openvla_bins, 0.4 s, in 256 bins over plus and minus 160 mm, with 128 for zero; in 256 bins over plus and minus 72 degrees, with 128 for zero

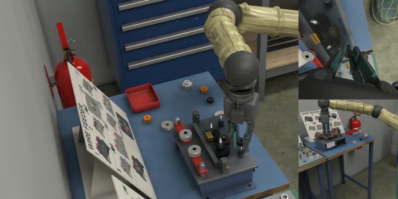R 250 107 1243, 11 79 60, 92 15 -37, 20. Camera 1009, -11 -79 -61

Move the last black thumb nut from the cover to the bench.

111 106 125 129 132 131 1
